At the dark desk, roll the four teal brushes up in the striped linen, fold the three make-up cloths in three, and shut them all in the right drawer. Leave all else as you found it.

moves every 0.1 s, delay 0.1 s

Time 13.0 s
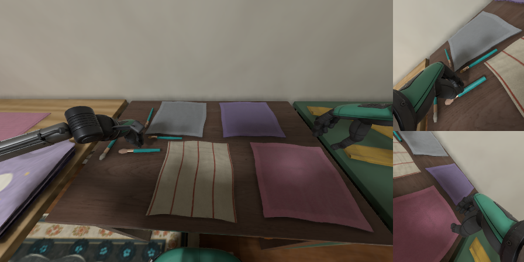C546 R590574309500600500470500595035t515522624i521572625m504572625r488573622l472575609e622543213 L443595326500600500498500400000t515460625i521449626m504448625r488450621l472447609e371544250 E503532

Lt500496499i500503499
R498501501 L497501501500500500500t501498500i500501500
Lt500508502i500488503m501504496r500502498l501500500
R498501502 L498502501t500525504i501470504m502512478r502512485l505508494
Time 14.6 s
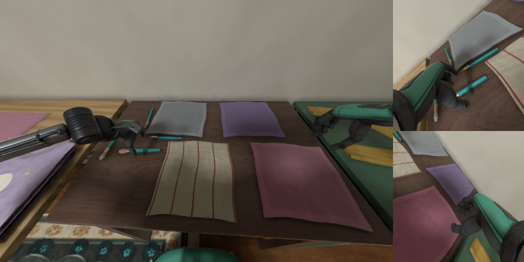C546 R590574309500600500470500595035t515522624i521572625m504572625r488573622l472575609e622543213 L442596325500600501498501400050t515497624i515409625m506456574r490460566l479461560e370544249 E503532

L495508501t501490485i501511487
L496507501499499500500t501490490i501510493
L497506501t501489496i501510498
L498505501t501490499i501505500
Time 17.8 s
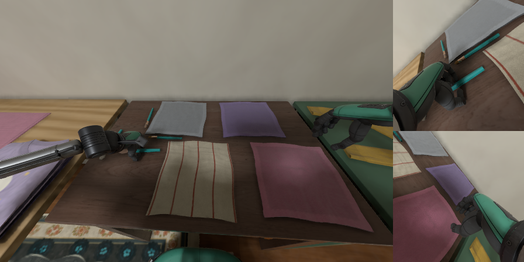C546 R590574309500600500470500595035t515522624i521572625m504572625r488573622l472575609e622543213 L440608325500600500501500400015t517474607i517432608m506456574r490460566l478461559e371547249 E503532

hold
L500504502
L500506503
hold
hold
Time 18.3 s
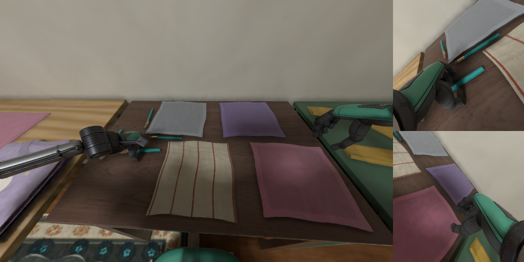C546 R590574309500600500470500595035t515522624i521572625m504572625r488573622l472575609e622543213 L440609325500600500501500400014t517473606i517432607m506456574r490460566l478461559e371547249 E503532

hold
Lt501495500i500504500
L499504501
Li500504500
Li500504500
Li500504500
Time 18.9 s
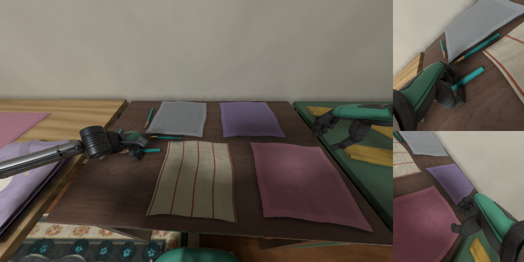C546 R590574309500600500470500595035t515522624i521572625m504572625r488573622l472575609e622543213 L440609325500600500501500400009t518469606i518436607m506456574r490460566l478461559e371547249 E503532

Lt500499500i501504500
Lt500498500i501504500
Lt500497500i501504500
Lt500501500i499500500
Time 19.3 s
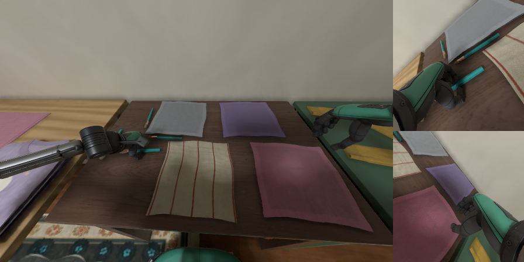C546 R590574309500600500470500595035t515522624i521572625m504572625r488573622l472575609e622543213 L440609325500600500501500400005t518468606i519440607m506456574r490460566l478461559e371547249 E503532

Lt500499499i500502499m500500499r500500499l501500499
Lt500497498m500500497r500500497l501500497
Li501503499
Lm500500497r500500497
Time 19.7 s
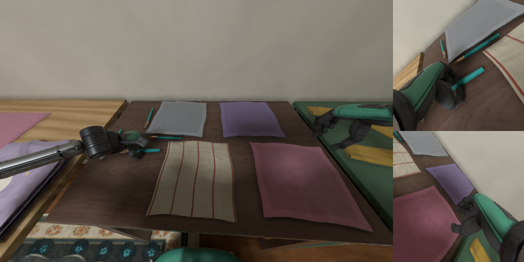C546 R590574309500600500470500595035t515522624i521572625m504572625r488573622l472575609e622543213 L440609325500600500501500400004t517467606i518440607m506456573r490460565l479461558e371547249 E503532

Li500504499m500500497r500500497l500500498
Lm500500497l500500498
Lm500500497r500500497l500499498
hold
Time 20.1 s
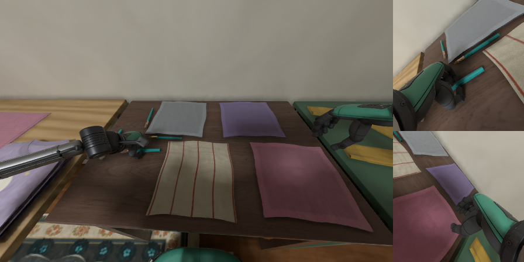C546 R590574309500600500470500595035t515522624i521572625m504572625r488573622l472575609e622543213 L440609325500600500501500400003t518466605i518441607m506456569r490460561l479461555e371547249 E503532

L499501501m500500497r500499498l500499498
L499498501
L499494502
L499492502m500499499r499499499l500499499
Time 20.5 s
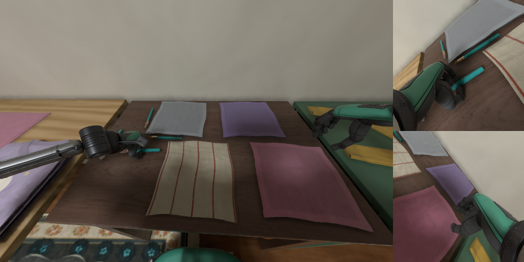C546 R590574309500600500470500595035t515522624i521572625m504572625r488573622l472575609e622543213 L440608325500600500501500400003t518466605i518441608m506456565r490460559l479460553e371547249 E503532

L499492501
L499493501
L499492501
L499492501
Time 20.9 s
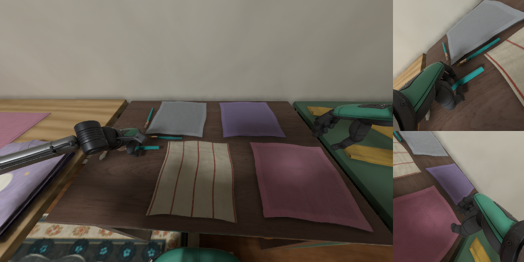C546 R590574309500600500470500595035t515522624i521572625m504572625r488573622l472575609e622543213 L440604325500600500501500400004t518466605i518441608m506455564r490459558l478459552e371546249 E503532

L499495501
L499499502
hold
hold
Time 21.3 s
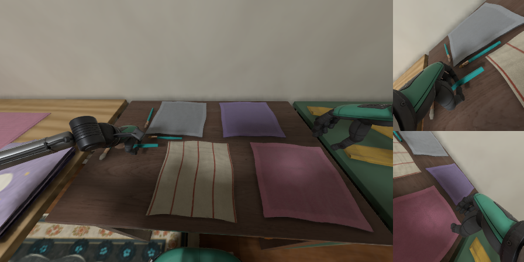C546 R590574309500600500470500595035t515522624i521572625m504572625r488573622l472575609e622543213 L440601325500600500501500400004t518466605i518441608m506455564r490459558l478459552e370545248 E503532

hold
L505501499
L511499496
L518497493500501500500
L523497491500501500500
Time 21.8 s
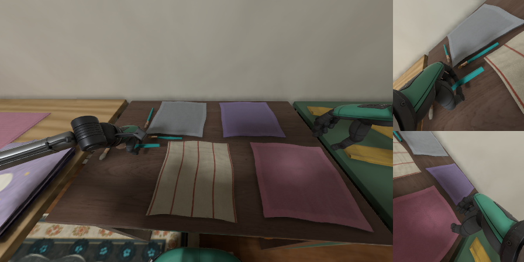C546 R590574309500600500470500595035t515522624i521572625m504572625r488573622l472575609e622543213 L442600324500600500501500400004t518466605i518441608m506455564r490459558l478459552e371546249 E503532

L527497488
L529497486499502500500e514512527
L529498485
L529499485
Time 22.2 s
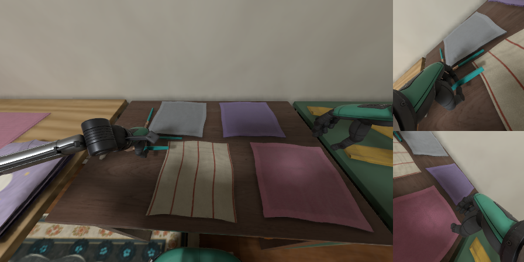C546 R590574309500600500470500595035t515522624i521572625m504572625r488573622l472575609e622543213 L453598319500600500500500400004t518466605i518441608m506455564r490459558l478459552e374549254 E503532

L528500485500501499500
L528501484500502499500
L527502482
L528503481499502500500
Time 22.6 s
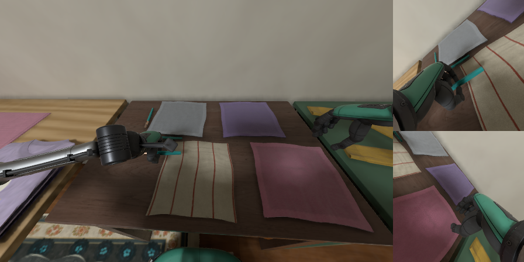C546 R590574309500600500470500595035t515522624i521572625m504572625r488573622l472575609e622543213 L465597313500600501498501400004t518466605i518441608m506455564r490459558l478459552e378553261 E503532

L528504480e536519535
L529504478e540519536
L528504477499501500500t500498500i501504498r500499499e543520535
L527506476e547522533
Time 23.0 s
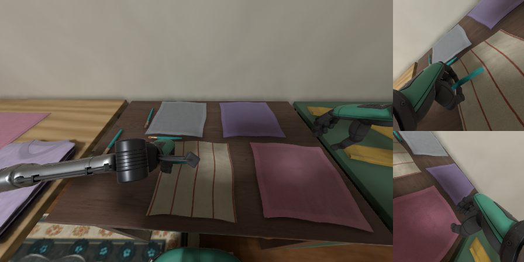C546 R590574309500600500470500595035t515522624i521572625m504572625r488573622l472575609e622543213 L477598304500600501496501400004t518466605i518441608m506455564r490459558l478459552e386559270 E503532

L526507478499501500500e549522531
L525508479500501500500e550520528
L522508482500502499500e548518524
L518509485
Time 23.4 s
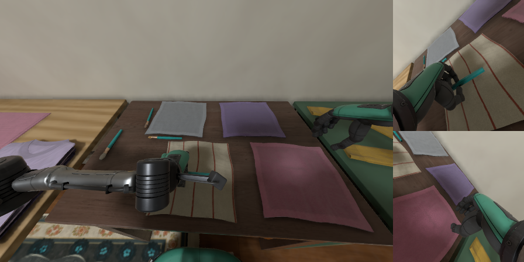C546 R590574309500600500470500595035t515522624i521572625m504572625r488573622l472575609e622543213 L488599294499600500494500400004t517467606i519441607m506455564r490458557l478459552e398565277 E503532

L513514489499501500500
L509519493
L505519497
L503516499
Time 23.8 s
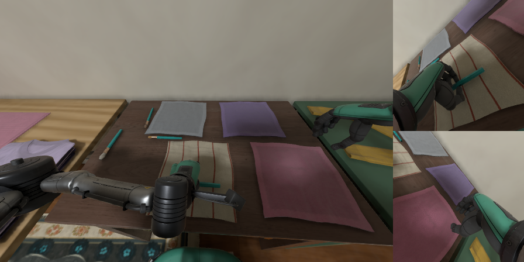C546 R590574308500600500470500595035t515522624i521572625m504572625r488573622l472575609e622543213 L495603288499600500493500400004t517467606i519441607m506455564r490458557l478459552e405570279 E503532

L500511501
L499506502
hold
hold
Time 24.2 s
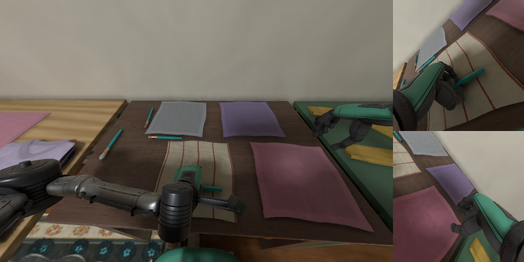C546 R590574309500600500470500595035t515522624i521572625m504572625r488573622l472575609e622543213 L496607288500600500493500400004t517467606i519441607m506455564r490458557l478459552e405571279 E503532

Lt500499499i500502499
Lt499500500i500501500
Lt500501500i500499500
Lt500502500i500498500
Lt500503501i500498500
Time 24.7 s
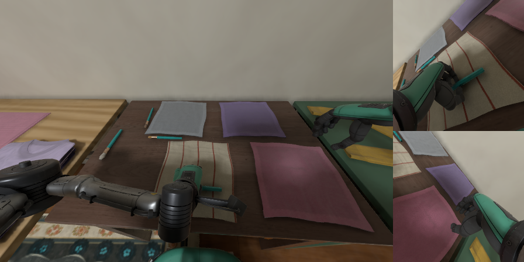C546 R590574309500600500470500595035t515522624i521572625m504572625r488573622l472575609e622543213 L496607288500600500493500400005t517468607i518440608m506455564r490458557l478459552e405571279 E503532

Lt500504501i500497500
Lt500505500i499494500m500501504r500501502l500500502
Lm500500506r500501504
Lt500502499m500501507l501503504
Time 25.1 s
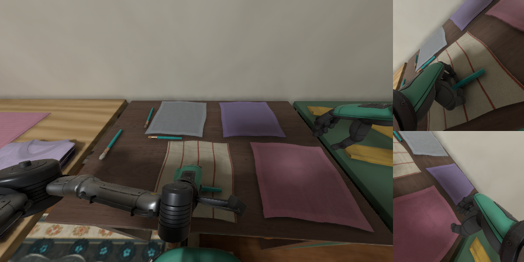C546 R590574309500600500470500595035t515522624i521572625m504572625r488573622l472575609e622543213 L496607288500600500493500400013t517473607i518435608m506456566r490459558l478459553e405571279 E503532

Lm500500506l500501503
Lr500500502
Lr500500502l500500502
Lm500500501r500500502
Lr500500502l501500502
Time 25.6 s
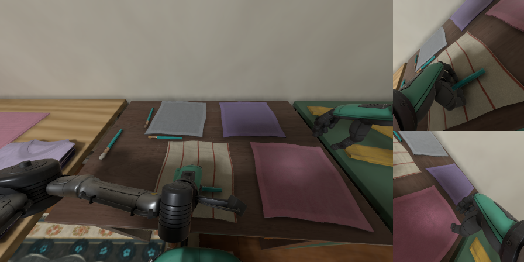C546 R590574309500600500470500595035t515522624i521572625m504572625r488573622l472575609e622543213 L496607288500600500493500400015t517474606i517433608m506456574r490459563l478460557e405571279 E503532

Lr500500502
L499500502r500500502l501500501
L498493502
L497484503r500501501l500501501
L496479505e523496515
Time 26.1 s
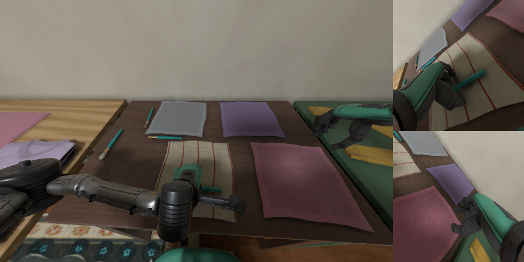C546 R590574308500600500470500595035t515522624i521572625m504572625r488573622l472575609e622543213 L496605288500600500493500400015t517474606i517433608m506456574r490459565l479460559e406571279 E503532

L493480509
L488485516
L483490524
L477494533
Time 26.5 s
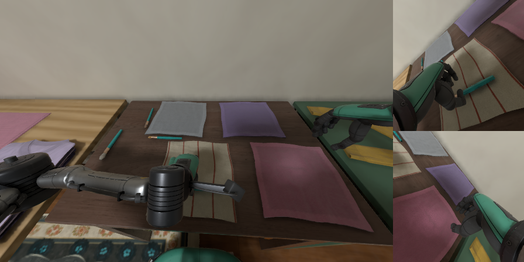C546 R590574309500600500470500595035t515522624i521572625m504572625r488573622l472575609e622543213 L493597292500600500493500400015t517474606i517433608m506456574r490460566l478461560e404568280 E503532

L473495539
L469497544e488485498
L468498546e489485498
L468499546e492488499
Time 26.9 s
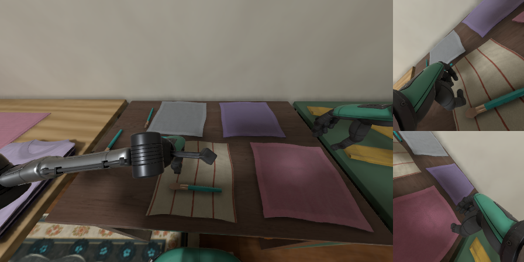C546 R590574309500600500470500595035t515522624i521572625m504572625r488573622l472575609e622543213 L482594307500600500493500400015t517474606i517433608m506456574r490460566l478461560e393562275 E503532

L470500544e496491500
L471503543e499493502
L472505543501500500500
L473509542
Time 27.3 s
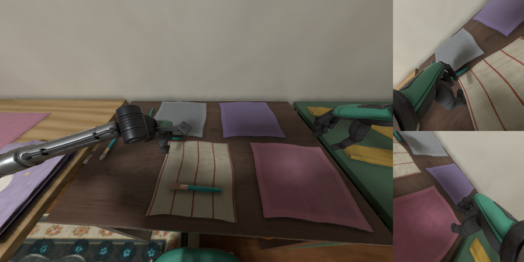C546 R590574309500600500470500595035t515522624i521572625m504572625r488573622l472575609e622543213 L470594325500600500493500400015t517474606i517433608m506456574r490460566l478461560e385556270 E503532

L475510541
L480513532
L486515522
L492517512
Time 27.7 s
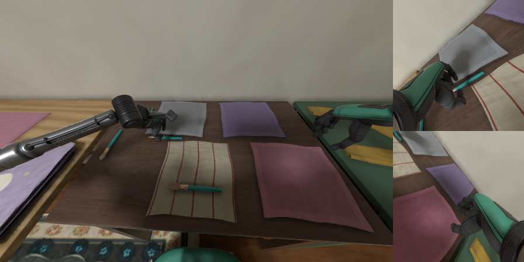C546 R590574309500600500470500595035t515522624i521572625m504572625r488573622l472575609e622543213 L461597339500600500493500400015t517474606i517433608m506456574r490460566l478461560e384555268 E503532

L496517507
L498512504
L499506502
hold
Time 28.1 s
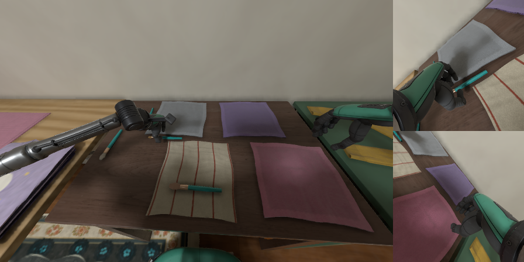C546 R590574309500600500470500595035t515522624i521572625m504572625r488573622l472575609e622543213 L460602341500600501493501400015t517474606i517433608m506456574r490460566l478461560e384557268 E503532

hold
L500505501t500499500i500501500
L500508501t500496499i500504499m500500498r500500498l501499498
L500512501t500499500i500501500m500500501r500500501l501500500
L499513502t500497499i500503499m500500499r500500499l500500499
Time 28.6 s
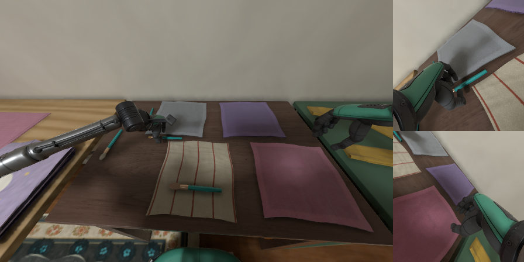C546 R590574309500600500470500595035t515522624i521572625m504572625r488573622l472575609e622543213 L460603341500600501493501400013t517473606i517434608m506456574r490460565l479461559e384557268 E503532

L499514502t500500501i500499500m500500501r500500501l500500501
L500513502
L500511501
L500508501
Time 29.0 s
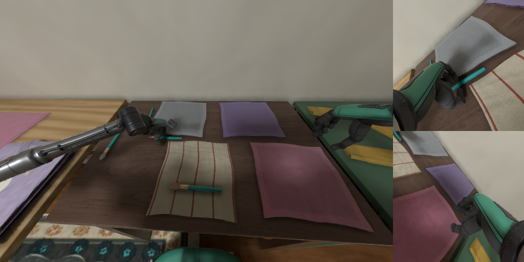C546 R590574309500600500470500595035t515522624i521572625m504572625r488573622l472575609e622543213 L460607341500600501493501400011t517471607i518434607m506457574r490460566l479461559e385559268 E503532

L499506501
Li500501500
hold
Li500501501
hold
Lt500495500i500505501
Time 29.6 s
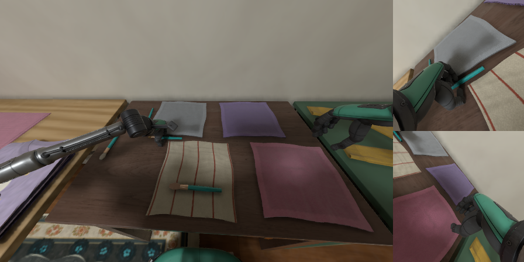C546 R590574309500600500470500595035t515522624i521572625m504572625r488573622l472575609e622543213 L460609341500600501493501400011t517472607i517434608m506457574r490460566l479461559e385560268 E503532

hold
L499504502i501505500
Li501506500
L499504501
